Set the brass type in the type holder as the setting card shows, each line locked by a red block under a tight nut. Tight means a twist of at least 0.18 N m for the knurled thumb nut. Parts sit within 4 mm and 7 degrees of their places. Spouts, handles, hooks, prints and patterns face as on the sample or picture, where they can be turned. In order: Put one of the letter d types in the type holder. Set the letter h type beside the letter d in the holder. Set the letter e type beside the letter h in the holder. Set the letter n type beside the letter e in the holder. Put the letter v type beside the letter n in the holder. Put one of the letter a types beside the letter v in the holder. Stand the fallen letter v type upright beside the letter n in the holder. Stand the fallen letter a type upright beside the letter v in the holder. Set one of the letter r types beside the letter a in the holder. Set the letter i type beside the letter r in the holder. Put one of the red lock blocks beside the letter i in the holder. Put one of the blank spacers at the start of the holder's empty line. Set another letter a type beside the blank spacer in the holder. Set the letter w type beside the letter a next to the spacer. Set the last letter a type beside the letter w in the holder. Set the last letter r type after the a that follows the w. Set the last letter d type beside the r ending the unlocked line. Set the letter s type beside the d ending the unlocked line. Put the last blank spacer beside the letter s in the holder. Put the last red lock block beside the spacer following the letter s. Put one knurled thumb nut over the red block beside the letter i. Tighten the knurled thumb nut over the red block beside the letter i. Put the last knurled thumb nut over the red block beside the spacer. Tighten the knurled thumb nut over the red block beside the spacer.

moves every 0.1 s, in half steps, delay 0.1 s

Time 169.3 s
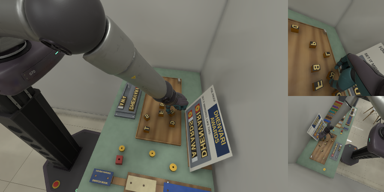C547 R538643359500600501579499561021t515522624i515572625m507543574r490540566l478539559e475523306

R499520498
R499514498t500505500i500495500
Rt500504500i500495500
R497502500t500504500i500495500
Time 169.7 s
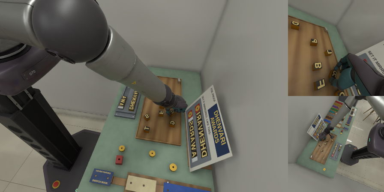C547 R538647359500600501579499561014t515526624i515567625m507543574r490540566l478539559e475526306

Rt499504500i500495500
R497500500498500501500t500503499i500497499
Rt500507498i501493498m500500498r500500498l501500498
R499498498t501507498m500500497r500500497
